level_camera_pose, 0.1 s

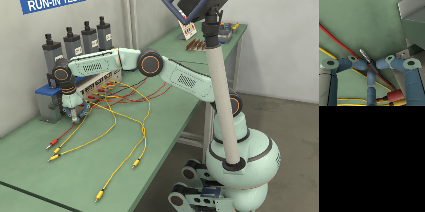R -382 629 1054, 5 99 14, -16 -14 98, 18, tips 0 -18 129, 15 9 132, -13 6 131. Base. Camera 631, -1 48 88, 100 3 0
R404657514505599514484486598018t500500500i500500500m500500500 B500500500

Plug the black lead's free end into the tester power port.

R405656513505599515482486597001t500506499i487493492m511495493
